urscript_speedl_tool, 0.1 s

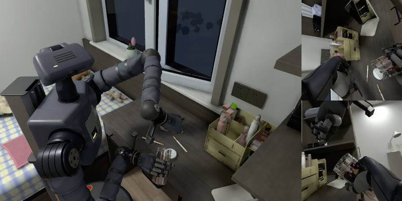R 78 752 574, 94 35 -1, 23 -64 -73, 36, tips 15 21 125, 20 81 127, 4 63 125, -12 74 121, -28 82 109. L 90 634 661, -3 84 55, -99 -11 12, 6, tips 18 -32 106, 18 -63 108, 6 -44 74, -10 -40 66, -21 -39 59. Base. Camera 880, 0 57 82, 100 0 0

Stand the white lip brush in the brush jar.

speedl(in_tool([0.000, 0.000, 0.000, 0.00, 0.00, 0.00]), a=5) # right
rq_move(201) # right
set_thumb([0.000, 0.000, 0.000]) # right
set_index([0.000, 0.000, 0.000]) # right
set_middle([0.000, 0.000, 0.000]) # right
set_ring([0.000, 0.049, 0.005]) # right
set_little([0.000, 0.000, 0.000]) # right
speedl(in_tool([0.000, 0.000, 0.000, 0.00, 0.00, 0.00]), a=5) # left
rq_move(238) # left
set_thumb([0.000, 0.000, 0.000]) # left
set_index([0.000, 0.000, 0.000]) # left
set_middle([0.000, 0.000, 0.000]) # left
set_ring([0.000, 0.000, 0.000]) # left
set_little([0.000, 0.000, 0.000]) # left
set_base([-0.001, 0.000, -0.21])
